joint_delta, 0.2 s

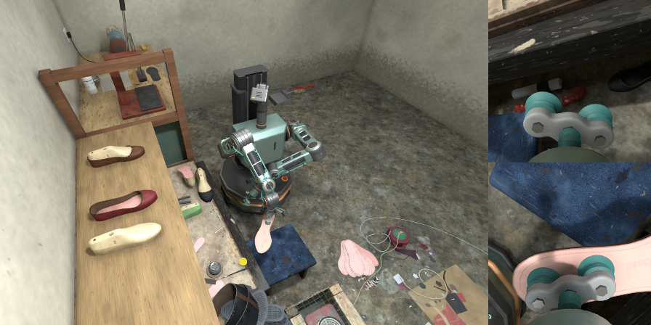R joints 142 1 11 104 9 -39 133, 542 -193 458, 0 1 -100, 76 -65 -1, 0. L joints 109 -9 69 109 21 23 87, 368 -255 431, 18 -76 -62, -86 19 -48, 40. Torso joints 123. Camera 1228 -645 1720, -65 29 -71, 41 91 -1

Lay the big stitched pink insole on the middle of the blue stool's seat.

R437468525458495524497500
